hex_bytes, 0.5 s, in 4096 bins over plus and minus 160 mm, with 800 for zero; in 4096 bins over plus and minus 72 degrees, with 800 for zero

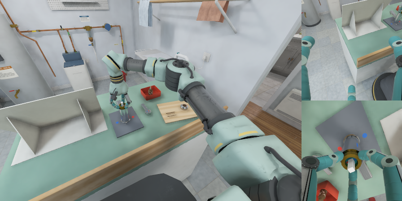R -155 423 490, 0 100 0, -86 0 52, 35, tips 0 -26 146, 23 9 146, -20 15 146. L -533 225 -125, -11 51 86, 85 -40 35, 142, tips 0 82 147, 71 -41 147, -71 -41 147. Base. Head -25 39. Camera 555, 0 63 78, 100 0 0

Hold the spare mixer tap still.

7CB7CD6148018027CF8E480074B8048A187480374985C804800800800800800800000800800800800800800800800800800800800800800
